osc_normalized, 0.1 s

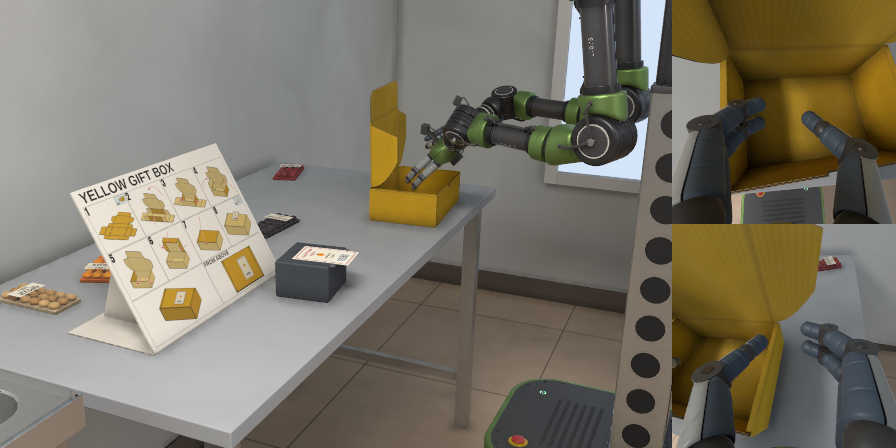R 517 -159 148, 83 28 -47, 31 -95 -3, 36, tips 0 -27 145, 12 26 146, -12 27 146. L 472 52 101, 65 -9 -75, -10 -99 4, 39, tips 0 28 145, 12 -28 146, -12 -28 146. Base. Camera -235 1911 632, 43 -85 -31, -89 -45 0

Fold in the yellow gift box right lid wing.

[0.067, -0.017, 0.028, 0.030, -0.064, 0.057, 0.43, 0.000, 0.000, 0.000, 0.000, 0.000, 0.000, 0.000, 0.000, 0.000, 0.021, -0.027, -0.070, 0.031, 0.128, 0.066, 0.37, 0.000, 0.000, 0.000, 0.000, 0.000, 0.000, 0.000, 0.000, 0.000, 0.000, 0.000, 0.000]
